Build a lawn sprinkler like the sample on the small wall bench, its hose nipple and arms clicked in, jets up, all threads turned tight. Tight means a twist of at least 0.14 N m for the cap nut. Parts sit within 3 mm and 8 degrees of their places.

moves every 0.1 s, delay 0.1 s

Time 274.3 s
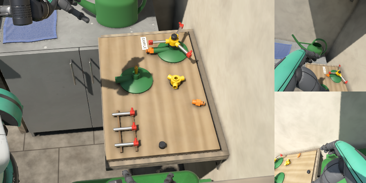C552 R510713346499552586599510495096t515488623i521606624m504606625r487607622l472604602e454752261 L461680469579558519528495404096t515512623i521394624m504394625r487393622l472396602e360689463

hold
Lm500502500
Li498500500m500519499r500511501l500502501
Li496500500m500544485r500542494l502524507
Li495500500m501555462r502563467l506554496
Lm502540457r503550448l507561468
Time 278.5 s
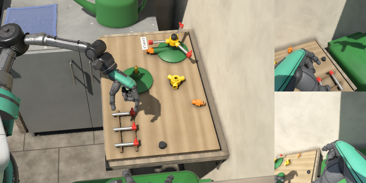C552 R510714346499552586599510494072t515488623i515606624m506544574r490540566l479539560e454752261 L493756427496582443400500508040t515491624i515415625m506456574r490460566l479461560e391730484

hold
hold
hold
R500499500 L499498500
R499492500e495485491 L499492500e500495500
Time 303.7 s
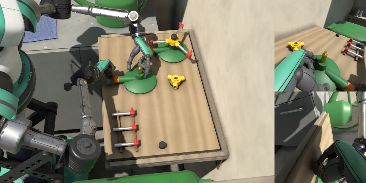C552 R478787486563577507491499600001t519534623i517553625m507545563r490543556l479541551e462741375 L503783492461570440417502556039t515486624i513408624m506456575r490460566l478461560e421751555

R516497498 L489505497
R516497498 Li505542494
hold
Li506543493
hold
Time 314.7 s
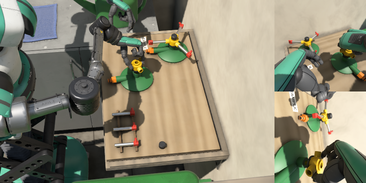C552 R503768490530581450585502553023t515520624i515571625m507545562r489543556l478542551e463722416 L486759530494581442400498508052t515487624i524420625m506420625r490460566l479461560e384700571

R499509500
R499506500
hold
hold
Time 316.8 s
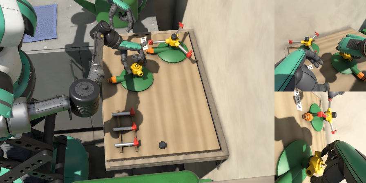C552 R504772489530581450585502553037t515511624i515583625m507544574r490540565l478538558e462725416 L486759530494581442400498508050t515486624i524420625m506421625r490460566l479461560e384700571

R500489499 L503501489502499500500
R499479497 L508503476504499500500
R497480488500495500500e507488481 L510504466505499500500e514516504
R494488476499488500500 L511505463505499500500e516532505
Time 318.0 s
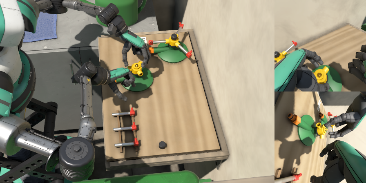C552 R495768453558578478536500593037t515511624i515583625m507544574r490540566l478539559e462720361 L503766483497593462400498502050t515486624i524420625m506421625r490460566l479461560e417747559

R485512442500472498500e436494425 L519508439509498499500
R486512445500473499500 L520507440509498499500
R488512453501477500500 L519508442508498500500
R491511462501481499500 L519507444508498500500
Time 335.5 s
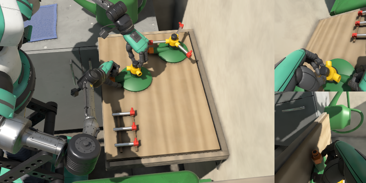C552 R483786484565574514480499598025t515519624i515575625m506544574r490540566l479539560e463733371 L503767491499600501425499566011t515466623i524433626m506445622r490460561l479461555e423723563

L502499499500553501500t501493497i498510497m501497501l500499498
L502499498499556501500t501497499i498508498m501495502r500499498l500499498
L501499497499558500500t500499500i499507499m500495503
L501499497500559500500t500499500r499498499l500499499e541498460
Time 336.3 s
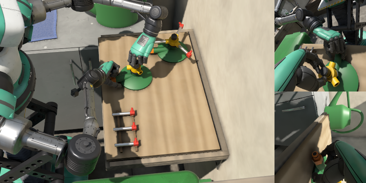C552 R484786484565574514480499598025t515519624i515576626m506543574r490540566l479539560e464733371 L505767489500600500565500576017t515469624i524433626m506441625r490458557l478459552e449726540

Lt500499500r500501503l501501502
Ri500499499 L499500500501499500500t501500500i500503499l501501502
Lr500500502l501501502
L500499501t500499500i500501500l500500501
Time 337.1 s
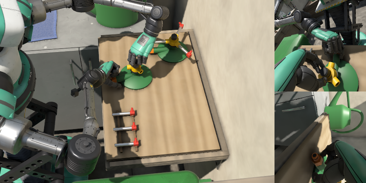C552 R484786484565574514480499598025t515519624i515575625m506543574r490540566l479539560e463733371 L504767490499600500563500577020t515471625i523433626m506440625r490459561l478460555e449726540

L500499503500456499500t500503500i500497500m500497500
L499499503500445499500t500506500i500494500m500491500r500500501l500500501
L498500503500441500500i500496499m500491500r500500502l500500502
L498499502500442499500i500498499r500501503l501501504
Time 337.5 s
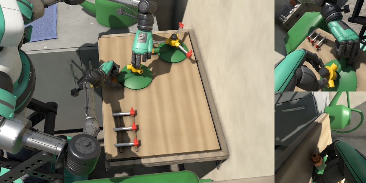C552 R483786484565574514480499598025t515519624i515574625m506543574r490540566l479539560e463733371 L504767492498600502507498600028t515475625i524429626m506435625r490459560l478460555e437726553

L498499501500445499500r500501503e468489523
L498499500500449499500i500501500r500500502l500500502
L498499500500451499500r500500502l500500501
L497500500500452499500r500500502l500500501
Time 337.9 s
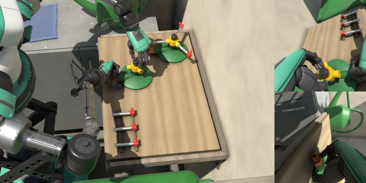C552 R483786484565574514480499598025t515519624i515574625m506543574r490540566l479539560e463733371 L504767493498600502439498579035t515478625i524427625m506428625r490460564l479461558e424723563

L497500500500451500500e506506496
L498499499501447500500
L498500499501443500500
L498499498501441500500e538503473
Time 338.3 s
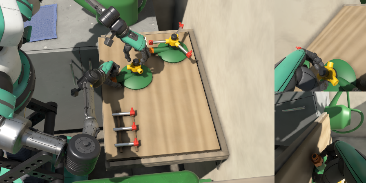C552 R483786484565574514480499598025t515519624i515574625m506543574r490540566l479539560e463733371 L502767493498600500400498508035t515478625i523428625m506428625r490460566l478461559e426724562

L498500498501448500500
L499499499502470500500
hold
L499500500501498501500
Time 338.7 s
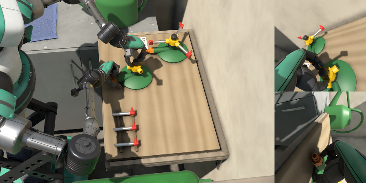C552 R484786484565574514480499598025t515519624i515574625m506543574r490540566l479539560e463733371 L502767492499600500418499443035t515478625i523428625m506428625r490460566l478461559e439726552

hold
hold
L500500501500501500500t500495500i500504500m500503500
L500500501499503499500t500494500i500505500m500504500
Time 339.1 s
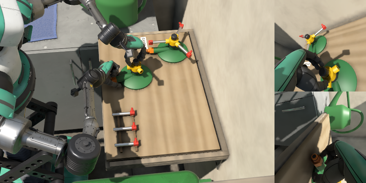C552 R483786484565574514480499598025t515519624i515574625m506543574r490540566l479539560e463733371 L502767492499600501419499441035t515478625i523428625m506428625r490460566l478461559e439726551

L500500501499506499500i500505500m500504500
L500500501500509500500t500495500i500505500m500504500
L500500501500517500500t500496500i500504500m500504500
L500500500500526500500i500500499m500504500
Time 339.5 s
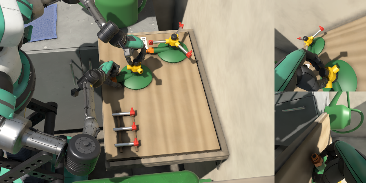C552 R483786484565574514480499598025t515519624i515574625m506543574r490540566l479539560e463733371 L502767492500600500416500446025t515473625i524433625m506432625r490460566l478461559e437726553

L501500501500540500500t501491497i499505498m500503499r500500499e472492522
L502500501499552500500t502481494i499511497m500506497r500500497l501500498
L502499501499554500500t503474490i498516496m500509496
L502499501499551499500i498516495m500508496r500500497l501499497
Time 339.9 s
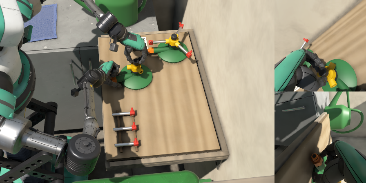C552 R483786484565574514480499598025t515519624i515574625m506543574r490540566l479539560e463733371 L502767493498600501400498502018t515469624i524433625m506438624r490460565l479461559e426724562

L503499500499549499500t503476490i497519494m500509496r500500497
L503499499499549500500t503477491m499508497l501500498
L503498499499550500500t503479492i498517495m499507498r500500497l500500498
L502498498499552500500t503481493i498514496m500505498l500500498
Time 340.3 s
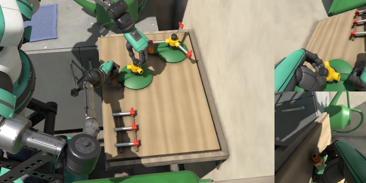C552 R483786484565574514480499598025t515519624i515574625m506543574r490540566l479539560e463733371 L503767493499600501428499570016t515467624i524434625m506439623r490460561l479460556e423724564

L502499498499553500500t503484495i498512497m500503499r500499497l500500498e531505479
L501499497499556500500t502488496i498510497m500501499l500499498
L501499496500558500500t502490497i499509498m500501500r500499498l500499498
L500499496500559500500t501492498i499509498m501500500
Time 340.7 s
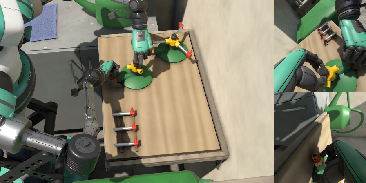C552 R483786484565574514480499598025t515519624i515574625m506543574r490540566l479539560e463733371 L504767492499600500499500600017t515468624i524433626m506439624r490459558l479460553e435727555

L499499497500556500500i499510497r500499499l500499499e536494458
L499499498500535500500l500499499
L499499499501513500500i498508498r499499499
hold
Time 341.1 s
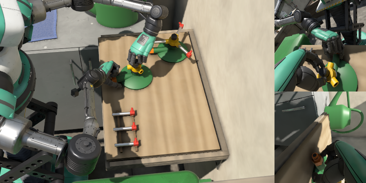C552 R484786484565574514480499598025t515519624i515575625m506543574r490540566l479539560e463733371 L504767491499600499566501575018t515469624i525434626m507439624r490458557l478459551e449726540

hold
hold
hold
L500498500500497499500t501496499i500505499
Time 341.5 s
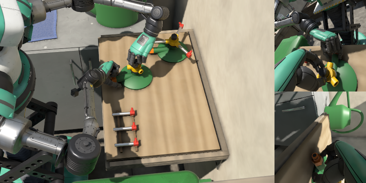C552 R483786484565574514480499598025t515519624i515575625m506543574r490540566l479539560e463733371 L504767491499600500568501574018t514469624i524434626m507438624r490458556l478458551e449726539

L500498500500493499500t500499500i500499500m500500501
L499498501500484499500t500501500m500499500
L500498502500472500500t500501500i499498500m500498500
L500499503500458500500t500502500i500498500m500497500
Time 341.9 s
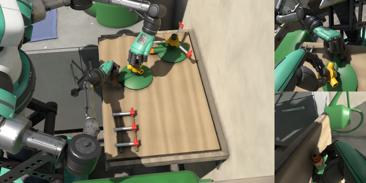C552 R484786484565574514480499598025t515519624i515574625m506543574r490540566l479539560e463733371 L504767491500600500553500585020t514470624i524433626m507437625r490458556l478458551e447726543

L499500503500447500500t500503500i500497500m500497500e463499538
L498500503500442500500t501507500i500494499m500493500r500500503l501502502
L498500503499441499500i500496499r500501504l501503503
L498500502499444499500t501505500i500499500m500495501r500502507l500502505
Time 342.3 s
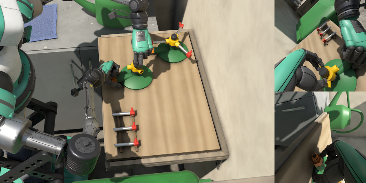C552 R483786484565574514480499598025t515519624i515574625m506543574r490540566l479539560e463733371 L504767492500600501478499598031t514475624i524428625m507431624r490458558l478460552e433726557

L498499501499448500500
L498500500499451500500r500500504l501500502
L497500500499452499500r500500502l501500502
L497499500500452499500r500500502
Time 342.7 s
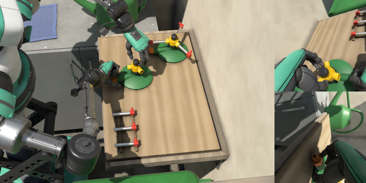C552 R483786484565574514480499598025t515519624i515574625m506543574r490540566l479539560e463733371 L503767493500600500417500555035t515478624i524428626m507428625r490460564l479461557e422723564

L498500499500449500500r500500502l500500502
L498500498500445500500
L498500498500442500500l500500502e538505474
L499499498500444500500
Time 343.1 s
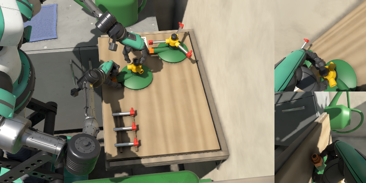C552 R483786484565574514480499598025t515519624i515574625m506543574r490540566l479539560e463733371 L502767493500600499402500481036t515479624i524428626m507428625r490460566l478461559e427725561

L499499499501464501500
hold
L499500501
hold
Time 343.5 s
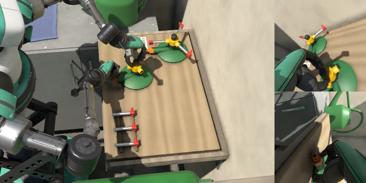C552 R484786484565574514480499598025t515519624i515574625m506543574r490540566l479539560e464733371 L502767492501600500419500442036t515479624i524428626m507428625r490460566l478461560e438727552

Lt500497500i500504500m500503500
L500501499500501500500t500495500i500506500m500505500
L500501499500502500500t500495500i500506500m500505500
L500501500500505500500t500495500m500506500
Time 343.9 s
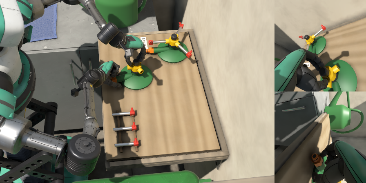C552 R483786484565574514480499598025t515519624i515574625m506543574r490540566l479539560e463733371 L502767492500600500418500442030t515476624i524431626m507431625r490460566l478461560e438727552

L500500501500509500500t500496500i500501500
L500500501500517500500t500498499i500504499m499501499l501500500
L500500500500526500500t501491497i499508498m499503498r500500498l501499498
L501500500500540501500t502481493i498513496m499508496r500500497l501500497
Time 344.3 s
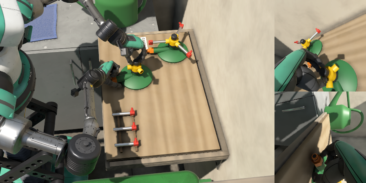C552 R483786484565574514480499598025t515519624i515574625m506543574r490540566l479539560e463733371 L502767493500600500411500455022t515471624i524432626m507436625r490460566l478461560e435726555

L501500501500552501500t502476491i498516495m500511495e467490524
L502499502499554500500r500500497l501500497
L502499501499551499500t502477492i498517495m500507498r500500497
L502498500499550499500t502476491i497518494l501500498
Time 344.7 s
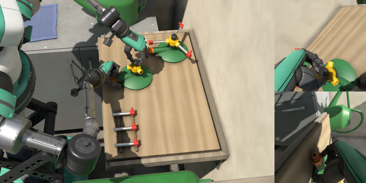C552 R483786484565574514480499598025t515519624i515574625m506543574r490540566l479539560e463733371 L503767493499600501402498522015t516468623i524434625m506442622r490460563l479461557e424723563

L503498500499549500500r500500497l500500498
L503499499499549500500t501481493i498516495m500504498l500500498
L503499498499551500500t501485495i498513496m500502499r500499497l500500498
L502499498500554500500t500490497i498511497m500499500l500499498
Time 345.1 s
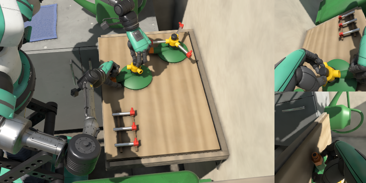C552 R483786484565574514480499598025t515519624i515575626m506543574r490540566l479539560e463733371 L504767493500600501450499587014t515467623i525434626m506442623r490460559l479461554e424725563

L501499497500556500500t500492498i498510498m500498501r500499498e537505471
L501499496500558500500t500494498i498509498r500499498
Ri501500500 L500499496500559500500i498510498l500499499
L499499497500556500500i498509498m500499501r500499499e537495458
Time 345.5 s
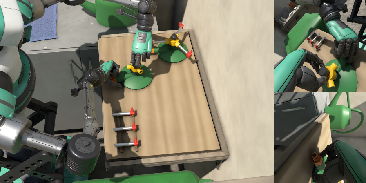C552 R483786484565574514480499598025t515519624i515575626m506543574r490540566l479539560e463733371 L504767491500600500531500595016t515468624i524434626m506440624r490459557l479460552e439727551

L499499498501535501500t501492498i498510497r499498499l500499499
Ri500499500 L499499499501513501500
Lt501494499i499508498
Ri499499500 Lt500495499m501498500
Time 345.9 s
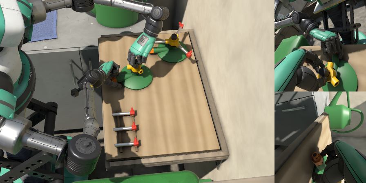C552 R484786484565574514480499598025t515519624i516575626m506544574r490540566l479539560e463733371 L504767491499600499568501573017t515469624i524435626m506440624r490457556l478458551e449726540

Lr500500501l500500501
L500499500i499507498
Ll501500501
L500499500500499499500t500497499i499504499l501500500
L501499501500496499500t500499500i500500501r500500499l500500499
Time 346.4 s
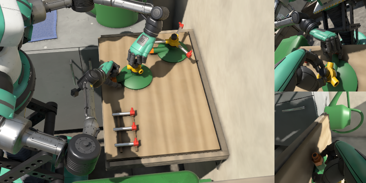C552 R483786484565574514480499598025t515519624i515575626m506544574r490540566l479539560e463733371 L504767491499600500568501574018t515470624i524435626m507438624r490457557l478458552e449726539

L501498501501488500500t500501500i500499500
L501499501500478500500t500502500i500499500m500499500
L500499502500466499500t500503500i500498499m500498500
L500500503500452499500t500503500i500498499m500497500e467501537
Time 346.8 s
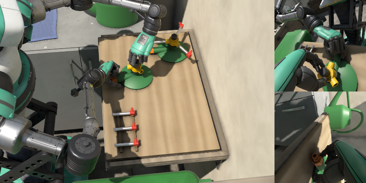C552 R484786484565574514480499598025t515519624i515575626m506544574r490540566l479539560e463733371 L505767491500600501553500585021t515471624i524432626m507438624r490457556l478458551e446727543

L499500504499444500500t500506500i500494499m500492500r500500503l501502502
L498499504499441500500i499496500m500493501r500501504l501502505
L497499502499443500500r500502507l501501504
L497500500499447499500m500498500l501500503e469489521
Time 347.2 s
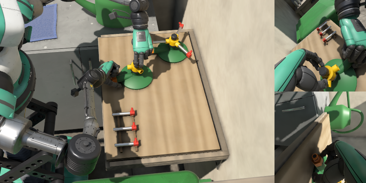C552 R483786484565574514480499598025t515519624i515575626m506544574r490540566l479539560e464733371 L505767492500600501489499599031t515476624i524428625m507432624r490458557l478460552e431726558

L497500500499450499500i500501500m500499500r500499503
L498499500499451499500r500500502l500500502
L497500500499452500500r500500502
L498500500500450500500r500501503l500500502
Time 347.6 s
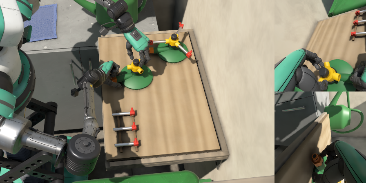C552 R483786484565574514480499598025t515519624i515575626m506544574r490540566l479539560e463733371 L503767493500600501417500555035t514478624i523428626m507428625r490459563l479460556e422723564

L498500499500447500500r500501501
L498500499500443500500r500501501l500500502
L498500499500441500500
L498500498501453500500l501500501
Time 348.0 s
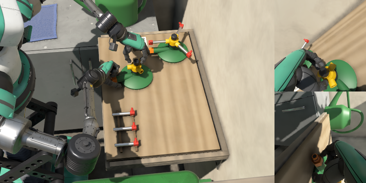C552 R483786484565574514480499598025t515519624i515575626m506544574r490540566l479539560e463733371 L502767493500600500402500481035t514478624i524428626m507428625r490460566l478460558e430725559

L499500499501477501500l501501501
L499500500501494501500
hold
hold
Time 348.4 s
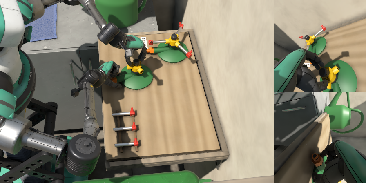C552 R484786484565574514480499598025t515519624i515575626m506544574r490540566l479539560e463733371 L502767492501600500419501442035t514478624i524428626m507428625r490460566l479461560e438727552

hold
L500501499500501501500t501498500i500504499m500503500
L501501499499502501500t501496500i500506499m500505500
L501500500499505501500i500505500
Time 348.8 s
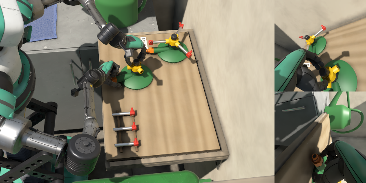C552 R483786484565574514480499598025t515519624i515575626m506544574r490540566l479539560e463733371 L502767492500600500418500443034t515478624i524429625m507429625r490460566l479461560e438727552

L500499501500509500500t500496500i500504500m500505500
L500500501500517500500t500497500i500499500m500504500
L500500501500526500500t500497500
L501500501500540500500t500497500e472491523
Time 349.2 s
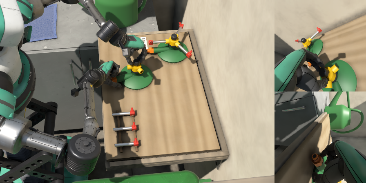C552 R483786484565574514480499598025t515519624i515575626m506544574r490540566l479539560e463733371 L502767492499600500411499455024t515473624i524433625m507435625r490460566l479461560e435727555

L502499501499552500500t500495499i500505499m499503499r500499499l500500499
L502499501499554500500t501485495i499510498m499508497r500500497l500500498
L502499500499551499500t502476491i498514496m499512495l501500497
L503499499499549499500t502477491i498514496r500500497
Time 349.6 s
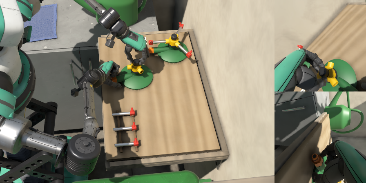C552 R483786484565574514480499598025t515519624i515575626m506544574r490540566l479539560e463733371 L503767493498600501403498522018t516469623i524433625m506439624r490460565l479461559e424724563

L503498499499549499500t502477491i498515496m500510496r500500497l501499497
L503498499499550500500r500500497
L502499499499552500500r500500497l500500498
L502499498499555500500t501479492i498514496m500508496r500500497l500500498
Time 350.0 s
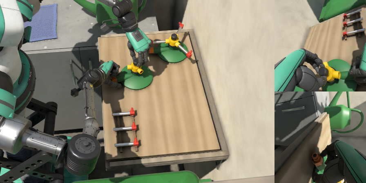C552 R483786484565574514480499598025t515519624i515575626m506544574r490540566l479539560e463733371 L504768493499600501435499576016t516468623i523434625m506440624r490460562l479461556e425725562

L501499497500558500500t501482494i499512497m500507497l500500498e539505469
L501499496500559500500t500485495i499511497m500506497r500499498l500499498
L500499496500559500500t500487496i499510497m499505498r500499498l500499498e541496458
L499499496500554500500t500489497i499508498m499503499e535493459
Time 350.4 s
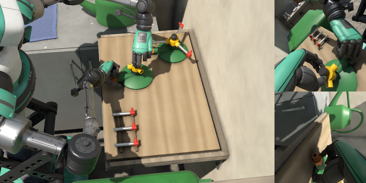C552 R483786484565574514480499598025t515519624i515575626m506544574r490540566l479539560e463733371 L505768492499600500523500597016t516468623i524434626m507440624r490460558l479460553e440728550

L499498498500533500500t500491497i499507498r500499499l500499499
Lm500502499l500499499
Lt500492498r499499499
L499499501501500500500t500493498i499506498m500501499r499499499
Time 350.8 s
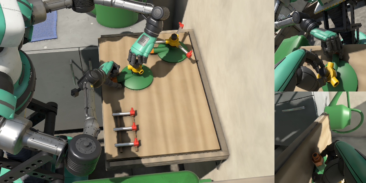C552 R484786484565574514480499598025t515519624i515575626m506544574r490540566l479539560e464733371 L505767490499600499568501574017t515469624i524434625m506440625r490459557l478459551e449726539

Lt500491498i499507498m500502499r499498499
Lt500490497m500503499
Lt500493498i499505499m500502499r500499500
L499498501501497499500t500498500i500501500m500501500r500501500
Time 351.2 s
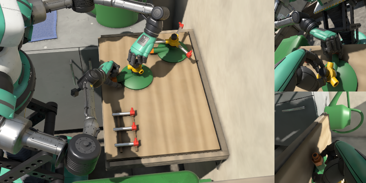C552 R484786484565574514480499598025t515519624i515575626m506544574r490540566l479539560e463733371 L505767491499600500568501574017t515469624i524434625m506439625r490457556l478458551e449726539

L499498502501492499500t500501500i500499500m500499500
L499498502501483499500t500502500i500499500m500499500
L499498502500471499500t500502500i500498500m500498500
L499499503500457500500t500502500i500498500m500497500
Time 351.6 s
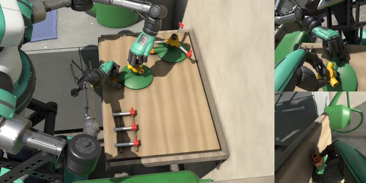C552 R484786484565574514480499598025t515519624i515575626m506544574r490540566l479539560e463733371 L505767491500600501557499582021t515471624i524433626m506438625r490458556l478458551e447727542

L499500503499446500500t500506500i500494500m500491500r500501502l500501501e463499538
L499500503499442499500i500496500m500491500r500501504l500501504
L498499503499442499500m500494500r500502504l500501503
L497500501499445499500t500502500r500501506l501501505
